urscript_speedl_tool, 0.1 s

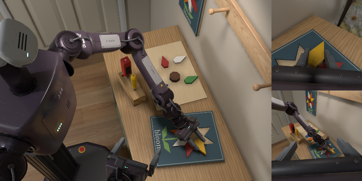R -21 853 311, 37 39 84, 93 -14 -35, 110. L 247 1285 482, 62 59 -52, -64 0 -76, 41. Base. Camera 1340, -3 86 52, 100 4 0

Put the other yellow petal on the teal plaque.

speedl(in_tool([0.000, 0.000, 0.000, 0.00, 0.00, 0.00]), a=5) # right
rq_move(0) # right
speedl(in_tool([-0.024, -0.010, 0.013, 0.00, 0.00, 0.00]), a=5) # left
rq_move(183) # left
set_base([0.000, 0.000, 0.00])
